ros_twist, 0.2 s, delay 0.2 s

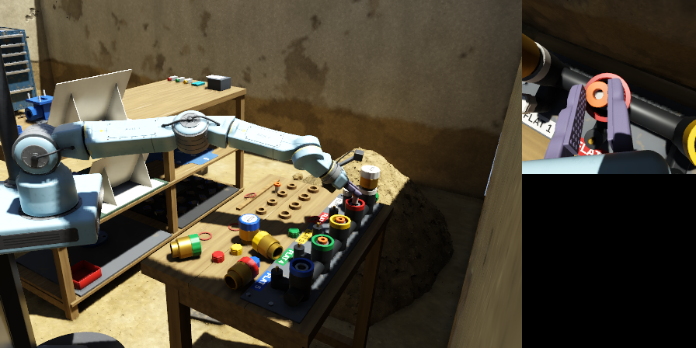R 907 -212 129, 77 -18 -61, -23 -97 0, 22. Base. Camera 341 -1201 674, 25 88 -41, 97 -26 3

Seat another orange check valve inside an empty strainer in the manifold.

twist: {linear: {x: 0.001, y: 0.000, z: -0.060}, angular: {x: 0.00, y: 0.00, z: 0.00}}
gripper: {position: 0.012}
cmd_vel: {linear: {x: 0.000, y: 0.000}, angular: {z: 0.00}}
